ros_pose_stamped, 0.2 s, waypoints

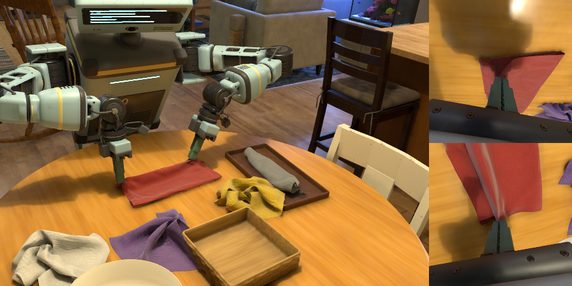R 437 -153 46, 18 1 -98, 98 7 18, 2. L 408 99 45, 6 -43 -90, 99 -8 11, 2. Base. Camera 1450 -469 717, -75 47 -47, 51 86 5
right_pose: {position: {x: 0.4369, y: -0.1530, z: 0.0456}, orientation: {x: 0.679, y: 0.729, z: 0.063, w: 0.063}}
right_gripper: {position: 0.0018}
left_pose: {position: {x: 0.4085, y: 0.0988, z: 0.0447}, orientation: {x: 0.726, y: 0.652, z: -0.122, w: 0.184}}
left_gripper: {position: 0.0019}
base: {forward: 0.0000, left: 0.0000, turn_left: 0.000}

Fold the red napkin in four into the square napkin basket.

right_pose: {position: {x: 0.4367, y: -0.1539, z: 0.0426}, orientation: {x: 0.679, y: 0.729, z: 0.063, w: 0.063}}
right_gripper: {position: 0.0036}
left_pose: {position: {x: 0.4075, y: 0.0989, z: 0.0428}, orientation: {x: 0.724, y: 0.655, z: -0.118, w: 0.182}}
left_gripper: {position: 0.0038}
base: {forward: 0.0000, left: -0.0001, turn_left: 0.000}
